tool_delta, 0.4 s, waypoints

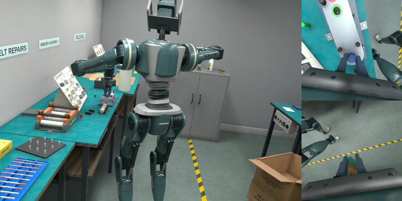R 220 399 1980, 0 100 0, 9 0 100, 22. L -258 568 1840, 0 100 0, 85 0 -53, 25. Base. Camera 644, 4 30 95, 99 -12 0

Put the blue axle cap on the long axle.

R500500500 L500500510500500500490 B500500500
